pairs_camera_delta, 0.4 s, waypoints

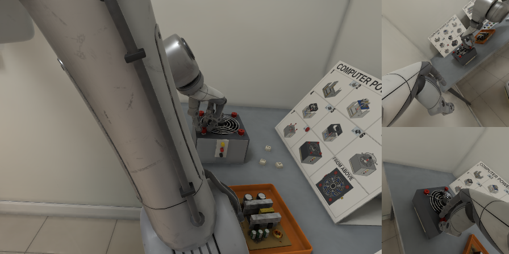R 35 -2 659, -5 84 53, 83 -27 50, 9, tips 16 37 134, 26 61 135, 6 63 135, -11 46 60. L -237 -289 795, -7 86 50, -99 -10 5, 31, tips 13 -18 134, 16 -84 136, 7 -47 80, -11 -43 71. Base. Camera 438, 7 -86 -50

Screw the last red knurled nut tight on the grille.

R: position x=-1 y=+0 z=-1 rotation rx=-1.3 ry=+8.7 rz=+3.8 grip=-9 thumb thumb_x=-1 thumb_y=+7 thumb_z=-2 index index_x=-1 index_y=-4 index_z=-1 middle middle_x=+0 middle_y=-4 middle_z=-2 ring ring_x=+0 ring_y=+0 ring_z=+0 | L: position x=+0 y=+0 z=+0 rotation rx=+0.1 ry=+0.0 rz=+0.0 grip=-1 thumb thumb_x=+0 thumb_y=+0 thumb_z=+0 index index_x=+0 index_y=+0 index_z=+0 middle middle_x=+0 middle_y=+0 middle_z=+0 ring ring_x=+0 ring_y=+0 ring_z=+0 | base forward=+0 left=+0 turn_left=+0.0
